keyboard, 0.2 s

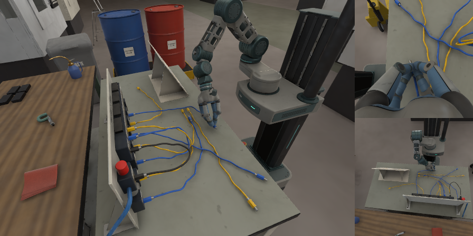R 139 579 638, 15 78 -61, -82 44 36, 0, tips 0 -5 159, 11 0 160, 0 9 160, -19 0 157. Base. Camera 632, -4 65 76, 100 6 0

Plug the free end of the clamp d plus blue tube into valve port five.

> d2 f11 q1
